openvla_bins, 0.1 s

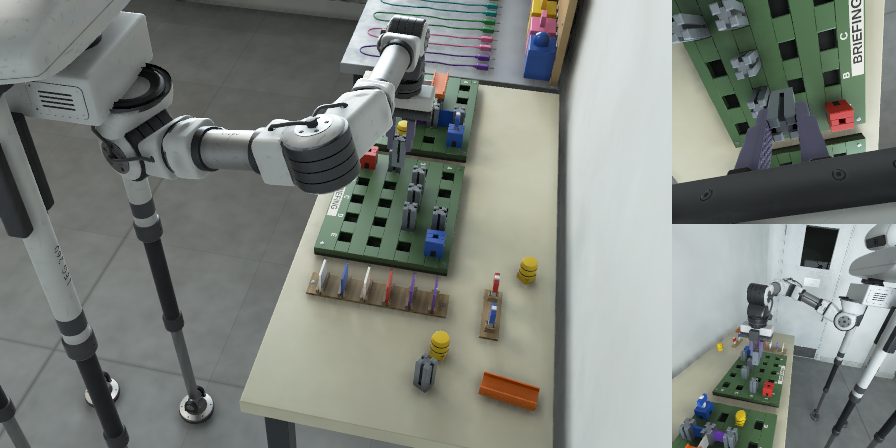R 122 -155 1398, 1 73 68, -97 -16 18, 23. Base. Camera 1807, 0 -73 -69

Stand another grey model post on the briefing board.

126 136 140 128 128 127 0 128 128 128
